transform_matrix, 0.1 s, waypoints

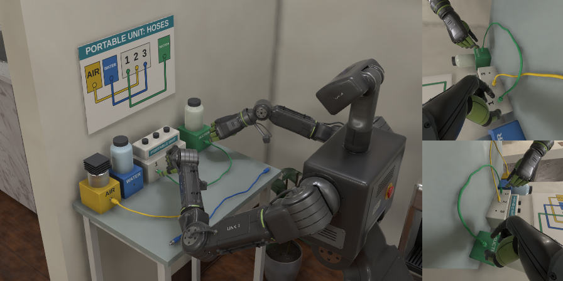R 644 -265 924, 71 -20 -67, 26 97 -1, 16, tips 15 25 124, 15 69 125, 6 44 74, -10 41 66, -22 39 59. L 652 15 924, 74 14 -66, -17 98 2, 16, tips 15 -25 124, 15 -69 125, 6 -44 74, -10 -40 66, -21 -39 60. Base. Camera -345 1144 1935, 50 -70 -51, -81 -59 1
right matrix: -0.654 0.258 0.711 0.644 0.166 0.966 -0.198 -0.265 -0.738 -0.011 -0.675 0.924; gripper: 0.016; thumb: 0.015 0.025 0.124; index: 0.015 0.069 0.125; middle: 0.006 0.044 0.074; ring: -0.010 0.041 0.066; little: -0.022 0.039 0.059
left matrix: -0.655 -0.175 0.735 0.652 -0.101 0.984 0.143 0.015 -0.749 0.019 -0.663 0.924; gripper: 0.016; thumb: 0.015 -0.025 0.124; index: 0.015 -0.069 0.125; middle: 0.006 -0.044 0.074; ring: -0.010 -0.040 0.066; little: -0.021 -0.039 0.060
base: 0.000 0.000 0.000

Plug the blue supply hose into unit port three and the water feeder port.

right matrix: -0.593 0.485 0.642 0.614 0.328 0.875 -0.357 -0.263 -0.735 -0.001 -0.678 0.934; thumb: 0.015 0.024 0.124; middle: 0.006 0.043 0.074; little: -0.021 0.039 0.059
left matrix: -0.603 -0.413 0.683 0.622 -0.269 0.911 0.314 0.035 -0.751 0.006 -0.660 0.935; gripper: 0.017; index: 0.015 -0.070 0.125; middle: 0.007 -0.044 0.073
